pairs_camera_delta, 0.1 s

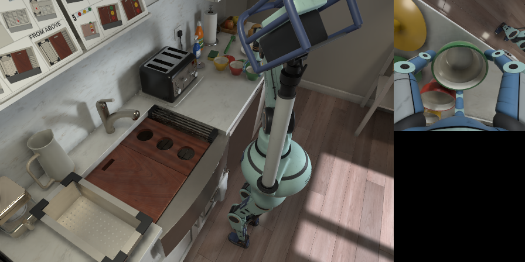R 377 -403 1722, 2 69 72, -49 63 -60, 101, tips 0 -57 147, 52 30 147, -52 30 147. Base. Camera 1299, -1 -69 -73

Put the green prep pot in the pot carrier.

position x=+0 y=+0 z=+0 grip=-16 thumb thumb_x=+0 thumb_y=-1 thumb_z=+0 index index_x=-6 index_y=-4 index_z=+0 middle middle_x=+6 middle_y=-4 middle_z=+0
